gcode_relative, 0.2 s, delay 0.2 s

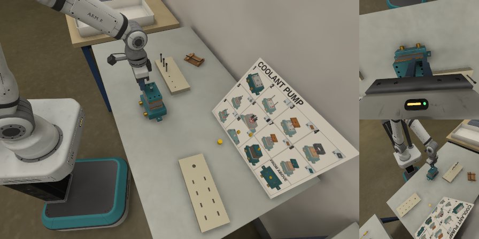R 444 196 126, 0 2 -100, -28 96 2, 16. Base. Camera 526 -362 693, 9 56 -83, 100 -8 5

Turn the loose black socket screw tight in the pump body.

G91 G1 X-8.0 Y10.6 Z0.8 A0.0 B0.0 C0.0 S12.9
